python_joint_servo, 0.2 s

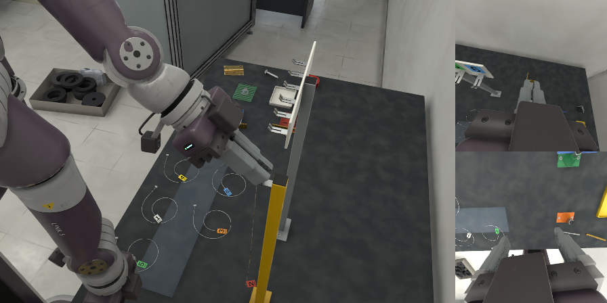R joints -26 42 33 102 0 3 26, 346 -49 182, 0 0 -100, 0 -100 0, 94. L joints -16 -3 51 86 63 -6 -58, 565 65 472, 74 -12 -66, -16 -99 0, 7. Torso joints 924. Camera 571 -275 880, -10 67 -74, 99 15 0
right.servo_j([-0.455, 0.728, 0.580, 1.779, -0.007, 0.056, 0.462])
right.gripper.move(0.094)
left.servo_j([-0.282, -0.045, 0.889, 1.502, 1.101, -0.102, -1.018])
left.gripper.move(0.007)
torso.move(0.924)

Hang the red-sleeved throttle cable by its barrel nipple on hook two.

left.servo_j([-0.282, -0.031, 0.827, 1.548, 1.118, -0.102, -1.035])
left.gripper.move(0.006)
